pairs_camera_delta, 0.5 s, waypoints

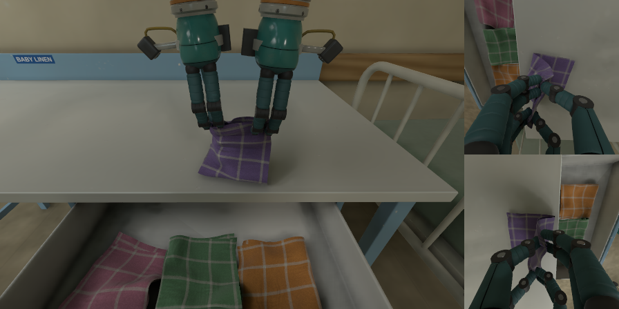R 49 -48 342, -8 83 56, 0 56 -83, 0, tips 0 -6 143, 12 6 145, -12 7 145. L -32 -60 354, 10 83 55, 0 -56 83, 0, tips 0 7 143, 12 -8 145, -12 -8 145. Base. Head 0 34. Camera 1058, 0 -83 -56

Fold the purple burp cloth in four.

R: position x=+4 y=+9 z=+55 rotation rx=+0.2 ry=+0.0 rz=+0.0 thumb thumb_x=+0 thumb_y=+5 thumb_z=-2 index index_x=+0 index_y=-5 index_z=-2 middle middle_x=+0 middle_y=-5 middle_z=-2 | L: position x=+5 y=+10 z=+55 rotation rx=+0.3 ry=-0.1 rz=+0.0 grip=+1 thumb thumb_x=+0 thumb_y=-4 thumb_z=-1 index index_x=+0 index_y=+4 index_z=-1 middle middle_x=+0 middle_y=+4 middle_z=-1 | base forward=+0 left=+0 turn_left=+0.0
